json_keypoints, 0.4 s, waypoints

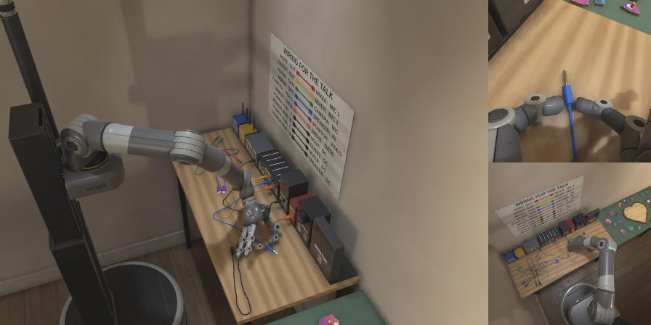R 627 -319 15, 13 -72 -68, -95 -30 13, 13, tips 0 -19 158, 30 124 157, 0 17 160, -30 125 157. Base. Camera 155 -1349 1382, 26 72 -64, 94 -35 -1
{"arm": {"points": [611.0, -232.4, 96.5, 642.6, -314.3, 13.0, 611.0, -324.2, 17.5], "thumb": [0.0, -19.5, 157.7], "index": [30.3, 124.3, 157.4], "middle": [0.0, 17.3, 159.9], "ring": [-30.3, 125.1, 156.7]}, "base": [0.0, 0.0, 0.000]}

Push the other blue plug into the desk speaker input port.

{"arm": {"points": [611.0, -233.0, 88.9, 643.1, -315.0, 5.6, 611.5, -325.0, 10.0], "thumb": [0.0, -19.5, 157.4], "index": [30.3, 124.9, 157.0], "middle": [0.0, 17.5, 160.0], "ring": [-30.3, 124.3, 157.1]}}
